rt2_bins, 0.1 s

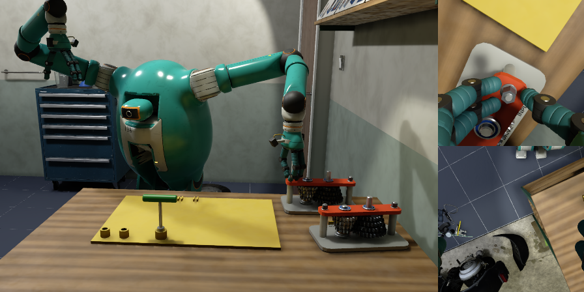R 314 -198 402, 0 0 -100, 0 100 0, 126, tips 0 -75 146, 12 74 147, -12 74 147. L 161 612 110, 0 0 -100, -64 -77 0, 18, tips 0 18 145, 12 -17 147, -12 -18 146. Base. Camera 1348 933 507, -87 -42 -24, -44 90 1

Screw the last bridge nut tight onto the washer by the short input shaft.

0 128 128 128 128 128 128 0 128 128 128 128 128 128 128 128 128 128 128 127 128 128 173 219 128 128 128 128 128 128 128 128 128 128 128 128
